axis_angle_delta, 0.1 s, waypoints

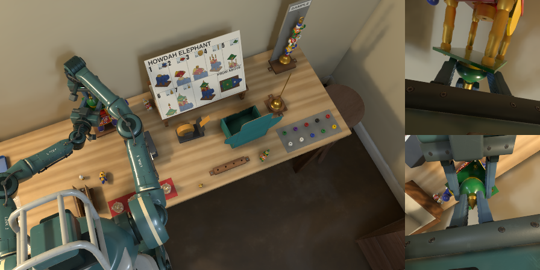R 632 -190 1041, -2 2 -100, 44 90 1, 16. L 634 -192 1001, 80 -55 -24, 56 83 -1, 52. Base. Camera -172 -271 2325, 32 -18 -93, -45 -89 2

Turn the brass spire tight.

right position: 0.0 0.0 0.0; rotation: -0.04 0.03 -1.00 16.4; gripper: 0.9
left position: 0.0 0.0 0.0; rotation: 0.86 -0.31 0.41 0.1; gripper: 4.2
base: 0.0 0.0 0.0
